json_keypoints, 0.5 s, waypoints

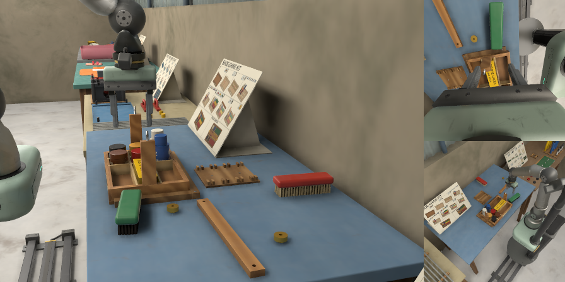R 371 -90 206, 0 0 -100, -99 10 0, 63. Base. Camera 286 -1065 441, 26 92 -28, 96 -27 0
{"arm": {"points": [370.8, -90.0, 325.5, 411.8, -93.8, 205.5, 329.4, -85.2, 205.6]}, "base": [0.0, 0.0, 0.000]}

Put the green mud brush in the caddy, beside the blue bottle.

{"arm": {"points": [350.1, -157.0, 240.5, 391.1, -161.5, 120.4, 308.8, -152.4, 120.6]}, "base": [0.0, 0.6, 0.000]}
